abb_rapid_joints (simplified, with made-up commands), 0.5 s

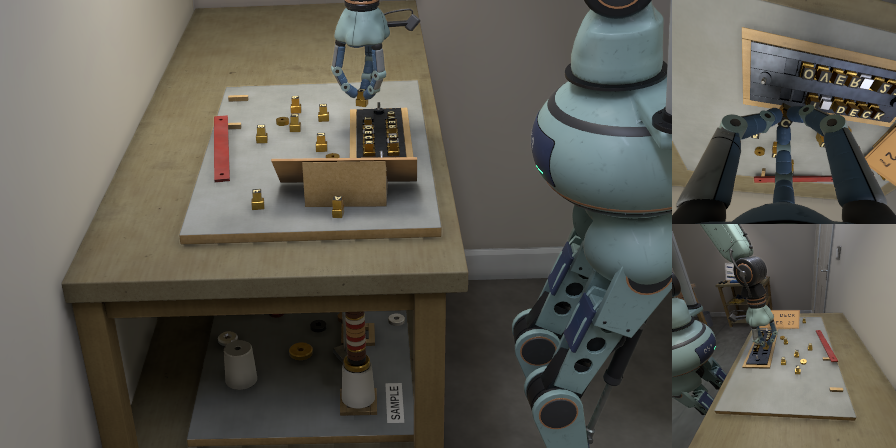R joints 11 22 122 2 30 -83, 401 -79 92, 2 0 -100, 33 94 1, 10, tips 0 -11 146, 12 6 147, -14 7 147. Torso joints 316. Base. Camera 390 1538 722, 4 -87 -49, -100 -2 -4
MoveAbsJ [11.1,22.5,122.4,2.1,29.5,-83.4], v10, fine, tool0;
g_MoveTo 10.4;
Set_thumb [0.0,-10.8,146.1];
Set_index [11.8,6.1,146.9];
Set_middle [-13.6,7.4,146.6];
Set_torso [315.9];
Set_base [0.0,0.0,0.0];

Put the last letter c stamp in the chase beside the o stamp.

MoveAbsJ [12.6,20.8,131.4,2.4,22.7,-104.2], v150, fine, tool0;
g_MoveTo 0.0;
Set_thumb [0.0,-8.2,144.8];
Set_index [3.8,3.5,143.5];
Set_middle [-5.8,4.8,143.4];
Set_base [0.1,0.0,0.0];
